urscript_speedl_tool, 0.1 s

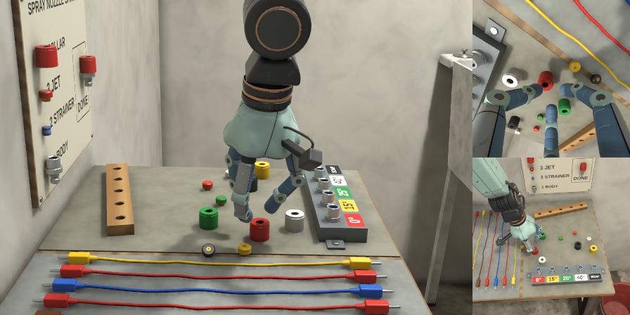R 29 319 734, -7 98 19, -99 -5 -11, 29, tips 0 -22 146, 19 11 146, -19 11 146. Camera 373, 1 33 94, 100 -2 0

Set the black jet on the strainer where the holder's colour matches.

speedl(in_tool([0.072, 0.107, 0.007, 0.03, -0.18, 0.71]), a=5)
rq_move(203)
set_thumb([0.000, 0.000, 0.000])
set_index([0.000, 0.000, 0.000])
set_middle([0.000, 0.000, 0.000])
